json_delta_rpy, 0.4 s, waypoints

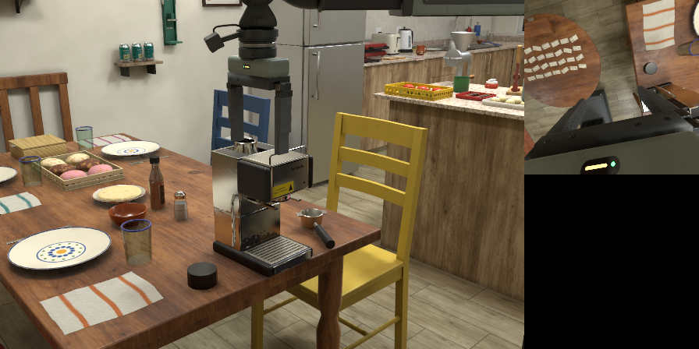R 527 -404 383, 0 0 -100, 0 -100 0, 110. Camera 1114 297 613, -62 -73 -31, -76 65 -1

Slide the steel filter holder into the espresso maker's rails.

{"arm": {"position": {"x": -17.1, "y": -16.3, "z": -0.2}, "rotation": {"roll": -0.5, "pitch": -1.0, "yaw": -6.0}, "grip": 0.64}}
